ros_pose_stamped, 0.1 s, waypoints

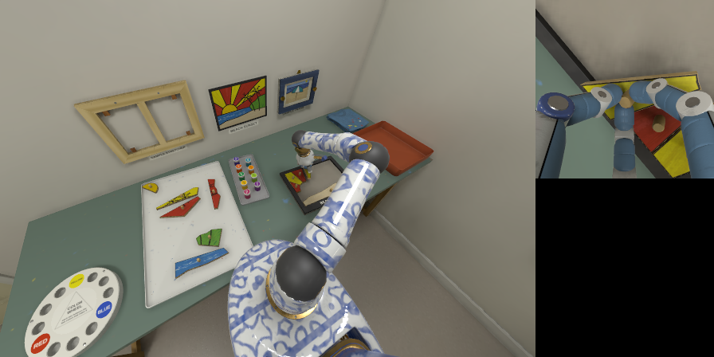R 490 -399 69, 3 -38 -93, -17 91 -38, 8, tips 0 -11 146, 13 6 146, -10 5 146. Base. Head -29 51. Camera 7 114 801, 55 -31 -78, -48 -87 0
pose: {position: {x: 0.4896, y: -0.3992, z: 0.0693}, orientation: {x: -0.088, y: 0.977, z: -0.192, w: 0.000}}
gripper: {position: 0.0080}
thumb: {thumb_x: 0.0000, thumb_y: -0.0112, thumb_z: 0.1459}
index: {index_x: 0.0126, index_y: 0.0060, index_z: 0.1458}
middle: {middle_x: -0.0097, middle_y: 0.0051, middle_z: 0.1460}
base: {forward: 0.0000, left: 0.0000, turn_left: 0.000}
head: {pan: -0.506, tilt: 0.888}

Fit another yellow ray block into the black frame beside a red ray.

pose: {position: {x: 0.4895, y: -0.3987, z: 0.0634}, orientation: {x: -0.087, y: 0.977, z: -0.194, w: 0.002}}
gripper: {position: 0.0000}
thumb: {thumb_x: 0.0000, thumb_y: -0.0040, thumb_z: 0.1421}
index: {index_x: 0.0022, index_y: 0.0010, index_z: 0.1406}
middle: {middle_x: 0.0012, middle_y: -0.0007, middle_z: 0.1399}
base: {forward: -0.0004, left: 0.0002, turn_left: 0.000}
head: {pan: -0.499, tilt: 0.875}
